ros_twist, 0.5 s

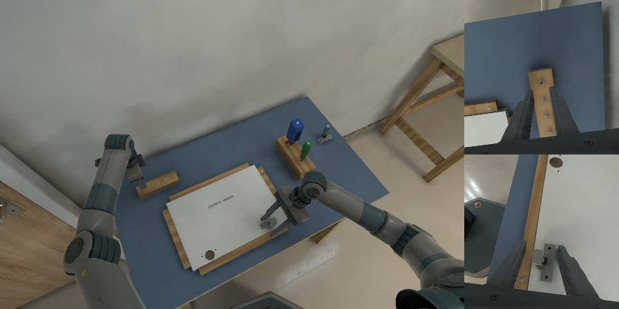R 446 -94 53, -8 51 -86, 99 15 0, 54. L 751 317 87, 0 0 -100, 99 14 0, 28. Base. Camera 187 144 1086, 49 -17 -85, -32 -95 1

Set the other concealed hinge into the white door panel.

right_twist: {linear: {x: 0.006, y: -0.022, z: 0.102}, angular: {x: -0.02, y: 0.00, z: -0.07}}
right_gripper: {position: 0.056}
left_twist: {linear: {x: 0.000, y: 0.000, z: 0.000}, angular: {x: 0.00, y: 0.00, z: 0.00}}
left_gripper: {position: 0.028}
cmd_vel: {linear: {x: 0.000, y: 0.000}, angular: {z: 0.000}}
